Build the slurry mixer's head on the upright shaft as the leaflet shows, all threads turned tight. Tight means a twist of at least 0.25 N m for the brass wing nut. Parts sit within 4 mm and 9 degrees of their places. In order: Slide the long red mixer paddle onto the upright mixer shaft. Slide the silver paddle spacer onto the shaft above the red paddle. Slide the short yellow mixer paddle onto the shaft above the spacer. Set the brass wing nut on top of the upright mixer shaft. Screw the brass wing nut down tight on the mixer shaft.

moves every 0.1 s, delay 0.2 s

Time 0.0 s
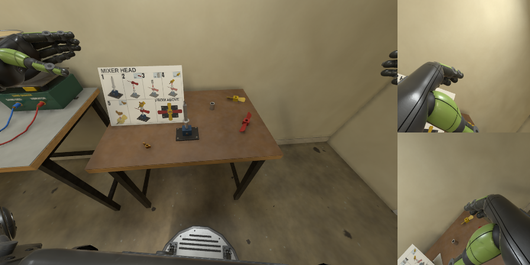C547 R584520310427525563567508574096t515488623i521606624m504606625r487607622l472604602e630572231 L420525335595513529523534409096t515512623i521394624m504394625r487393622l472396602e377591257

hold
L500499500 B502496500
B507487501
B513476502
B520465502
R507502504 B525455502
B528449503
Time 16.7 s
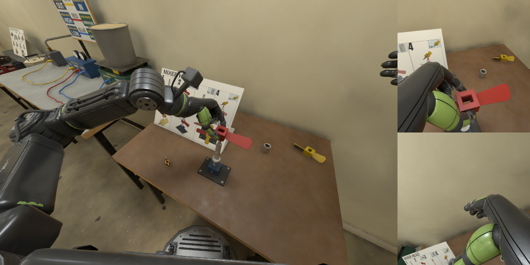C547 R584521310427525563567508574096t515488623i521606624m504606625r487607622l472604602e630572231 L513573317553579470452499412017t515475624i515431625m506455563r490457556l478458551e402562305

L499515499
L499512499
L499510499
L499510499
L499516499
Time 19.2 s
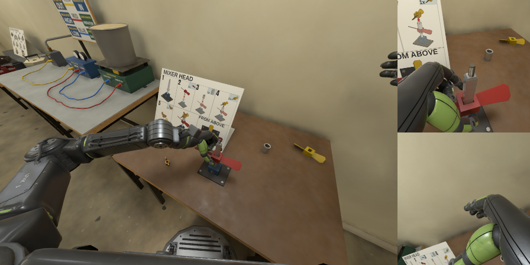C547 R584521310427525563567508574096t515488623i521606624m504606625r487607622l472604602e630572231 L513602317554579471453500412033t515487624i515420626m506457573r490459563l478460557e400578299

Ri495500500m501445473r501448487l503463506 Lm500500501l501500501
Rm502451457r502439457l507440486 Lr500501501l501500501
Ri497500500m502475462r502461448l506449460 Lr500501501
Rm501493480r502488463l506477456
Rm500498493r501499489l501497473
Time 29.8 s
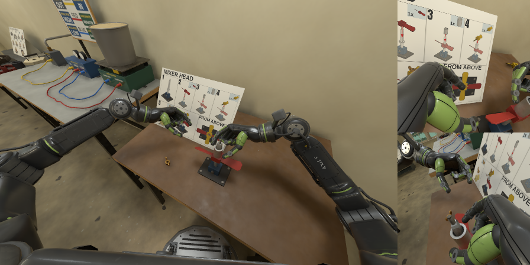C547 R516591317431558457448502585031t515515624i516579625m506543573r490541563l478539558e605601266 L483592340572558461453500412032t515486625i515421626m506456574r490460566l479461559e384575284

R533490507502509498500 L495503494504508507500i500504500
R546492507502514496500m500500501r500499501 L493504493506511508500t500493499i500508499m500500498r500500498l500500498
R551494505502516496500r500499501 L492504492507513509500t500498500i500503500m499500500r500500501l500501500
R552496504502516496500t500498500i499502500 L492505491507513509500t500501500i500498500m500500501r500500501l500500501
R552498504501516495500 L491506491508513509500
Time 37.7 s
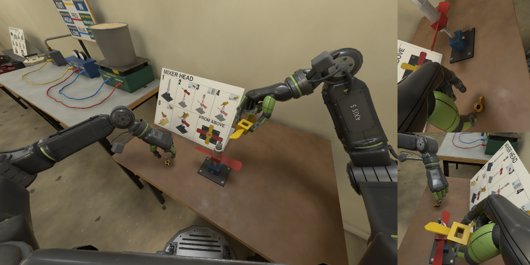C547 R528568321468586460423501563018t515524624i515568625m507545562r490543556l478542551e601578289 L463617325500600500400500503024t515480624i515426625m506456574r490460566l478461560e382574281

R478501492500492501500
R490500495500495501500
R498499498t502511497i501489497
R501499499
hold
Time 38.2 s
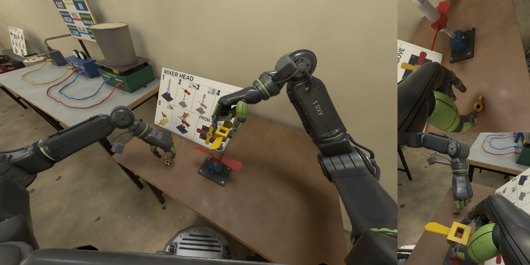C547 R515569317476586455413501548018t515524624i515568625m507545562r490543556l478542551e593579295 L463617325500600500400500503024t515480624i515426625m506456574r490460566l478461560e382574281

hold
hold
R501499499
R502499499
hold
hold
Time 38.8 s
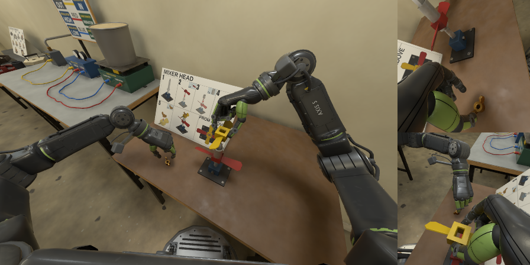C547 R515569317475586455413501549018t516524624i515568625m507545562r490543556l478542551e594579294 L463617325500600500400500503024t515480624i515426625m506456574r490460566l478461560e382574281

hold
R500506500501499501500
R499513501502498502500
R499517500
R500518499501500500500
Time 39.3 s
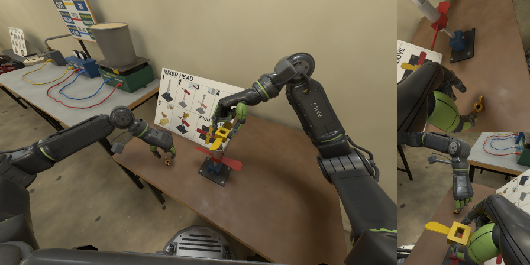C547 R515573317475586455412499547018t516524624i515568625m507545562r490543556l478542551e594581293 L463617325500600500400500503024t515480624i515426625m506456574r490460566l478461560e382574281

R500515499
R501512498
R501510499
R500509499
R500509499t500511498
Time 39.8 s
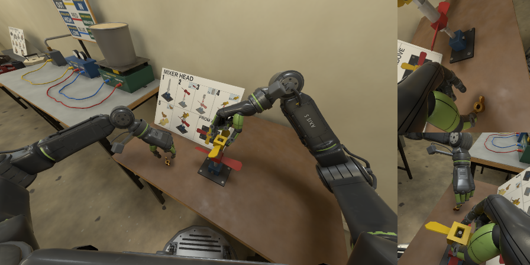C547 R515581318475586456412498547018t516524624i515568625m507545562r490543556l478542551e595586290 L463617325500600500400500503024t515480624i515426625m506456574r490460566l478461560e382574281

R501507499
R501504499
Rt500508498i501492498
Rt500503500i500497500
Rt500499500i500501500
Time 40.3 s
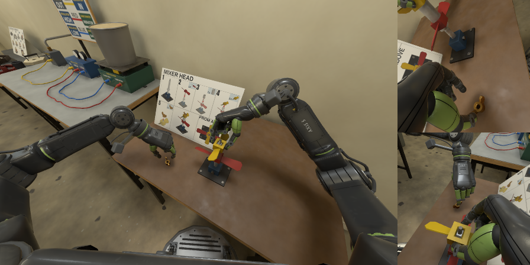C547 R515584318475586456412498547019t516523624i514569626m507545562r490543556l478542551e595588289 L463617325500600500400500503024t515480624i515426625m506456574r490460566l478461560e382574281

Rt500497500i500503500
Rt500495500i500505500
Rt500490500i500511500m500499505r500498504l500498504
Rt500492500m500498507r500499503l500499503
Rt500496500i501505500m500498507r500498506l501498505
Rm500500506r500499504l500500503
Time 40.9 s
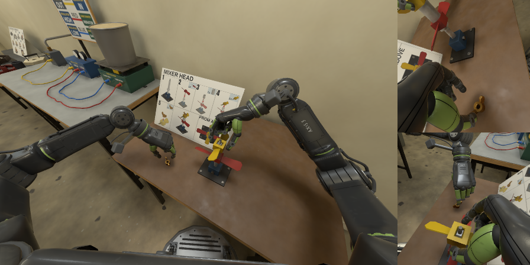C547 R515584318475586456412498547033t515514624i515580625m507543568r490542559l478540554e595588289 L463617325500600500400500503024t515480624i515426625m506456574r490460566l478461560e382574281

R501498499m500501505r500500504l500500503 L501500499
R503493502500501500500r500500502l500500502e498499502 L500505499
R507487506499504501500r500500502 L500511499
R511485508498509502500r500500502l501500501 L500517500
R515484509497514502500r500500502l501500501 L500520500t500495500i500505500
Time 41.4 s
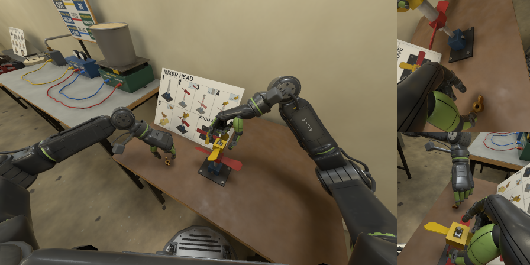C547 R516582319473586456413498550034t515513624i515580626m507544574r490541564l478540558e595587289 L463620325500600500400500504024t515480624i515426625m506456574r490460566l478461560e382575281

R518484509497516502500r500499501 L500517499
R520485509497517503500r500499501l500499501 L500512499t500495500i500505500
R522489507497517503500 L500506499t500496500i500505500
R524491506496517503500 Lt500496500i500505500
R524493506497517504500 L501499499t500496500i500505500
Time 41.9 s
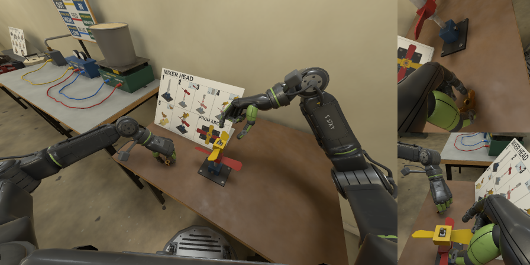C547 R526574325457582462432498573034t515513624i515580626m507544574r490540566l479539559e604584284 L463628325500600500400500503015t515474624i515432625m506456574r490460566l478461560e382578280

R525496505497517504500 Lt500496500i500505500
R526499504497517503500 Lt499496500i500505500
R526501504498517503500 Lt499496500i500505500
R525503502499516504500 Lt500499500i500502500
R524505502499517504500 Lt501495498i501505498m500500499r500500499l500500499
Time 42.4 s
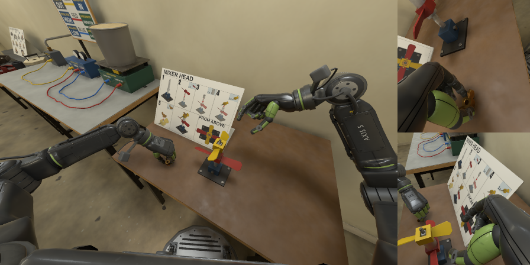C547 R539573329440576475460499592034t515513624i515580626m507544574r490540566l478539560e614584271 L463628325500600500400500503007t515470625i515439626m506456574r490460566l478461560e382578280

R524507502498517504500 Lt501491497i501509497m500500497r500500497l500500497
R524508501498517505500 Lt501488496i502511496l501500497
R523509501499517505500 Lt501489497m500500497r500500497
R522510501500517504500e510500468 Li502511496m500500497r500500497l501499498
R521511501500517504500 Lm500500497l501499498
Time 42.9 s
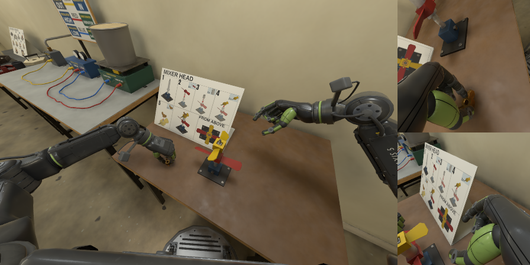C547 R552577331429570494492499600034t515513624i515580626m507544574r490540566l478539560e623584253 L463628325500600500400500503006t515469624i516440625m506456571r490460563l479461557e382578280

R521513501500517504500 Lm500500497r500500497l500500498
R520513501500517504500 Li501510497m500500497l500500498
R519513501501517504500 Lm500500497r500499497l500500498
R519513501501517504500
R518514501501517504500 Lt502489497m500500497r500499498l500499498
